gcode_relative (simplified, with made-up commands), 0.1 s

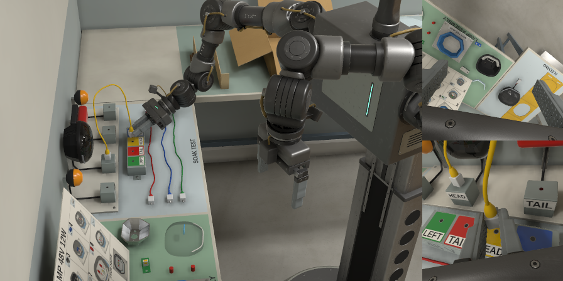R 508 -589 77, 91 2 -42, 2 -100 0, 17. L 540 275 538, 0 0 -100, 0 100 0, 110. Base. Camera 1126 1038 1397, -38 -68 -62, -87 48 1

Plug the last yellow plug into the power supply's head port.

T1 G91 G1 X0.0 Y0.4 Z-2.1 A0.0 B0.0 C0.0 S0.0
